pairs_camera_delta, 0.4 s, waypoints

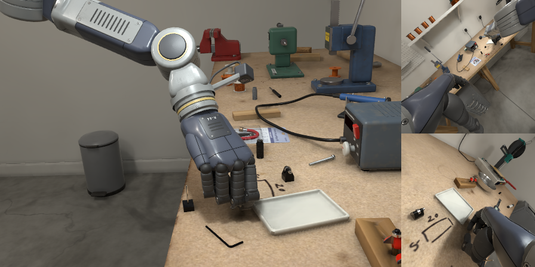R 48 104 562, 9 95 31, 46 24 -86, 1, tips 18 35 106, 18 58 108, 7 43 74, -10 40 66, -21 39 59. L -353 -306 950, 10 96 27, -94 1 34, 96, tips 15 12 123, 21 -106 124, 4 -106 125, -13 -107 122, -28 -104 102. Camera 298, -7 -94 -35

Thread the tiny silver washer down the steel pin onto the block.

R: position x=-2 y=+4 z=+2 grip=+2 thumb thumb_x=+0 thumb_y=-1 thumb_z=+0 index index_x=+0 index_y=+2 index_z=+0 middle middle_x=+0 middle_y=+0 middle_z=-1 ring ring_x=+0 ring_y=+1 ring_z=+0 little little_x=+0 little_y=+0 little_z=+0 | L: position x=+0 y=+0 z=+0 rotation rx=+0.0 ry=+0.0 rz=-0.1
